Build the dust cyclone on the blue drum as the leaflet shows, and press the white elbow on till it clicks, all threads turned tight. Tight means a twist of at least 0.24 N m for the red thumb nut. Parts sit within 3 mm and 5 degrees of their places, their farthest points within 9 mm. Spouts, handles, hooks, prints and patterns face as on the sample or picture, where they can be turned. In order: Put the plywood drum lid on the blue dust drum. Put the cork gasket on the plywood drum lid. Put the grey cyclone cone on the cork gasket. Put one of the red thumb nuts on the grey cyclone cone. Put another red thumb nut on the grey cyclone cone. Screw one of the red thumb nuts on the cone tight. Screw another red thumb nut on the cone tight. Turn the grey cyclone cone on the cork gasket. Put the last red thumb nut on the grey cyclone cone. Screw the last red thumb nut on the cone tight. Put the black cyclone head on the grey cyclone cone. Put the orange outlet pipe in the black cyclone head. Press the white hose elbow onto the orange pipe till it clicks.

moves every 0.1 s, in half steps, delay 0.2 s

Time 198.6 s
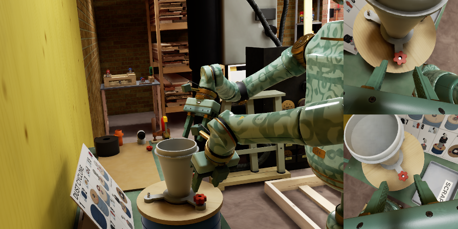C514 R511583502463585462428499569051e565559583 L516601452480585549592500538050e578536376

hold
hold
hold
R500490496502498496515
R499482491506494494500
R496466481511490491500
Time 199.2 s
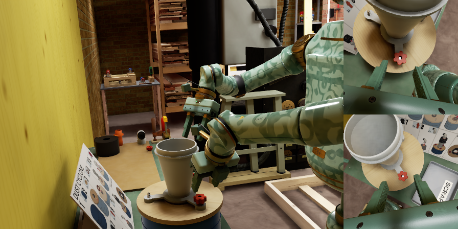C514 R511583502464585462427500569052e563556584 L516601452480585549592500538050e578536376

R492454475515486486500
R486448462520480483500
R481448453525478483500
R475456443526478482500
R472468438527478484500
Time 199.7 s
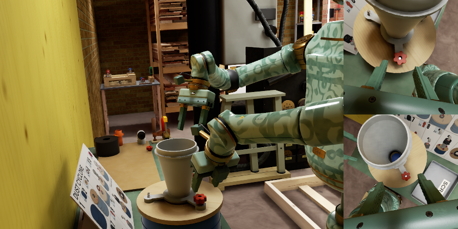C514 R508573495478593470419500559066e550544570 L516601452480585549592500538050e578536376

R471486436528478485500
R472502438527478486500
R477516451522482489500
R484524465517486494500
R491524482512490497500
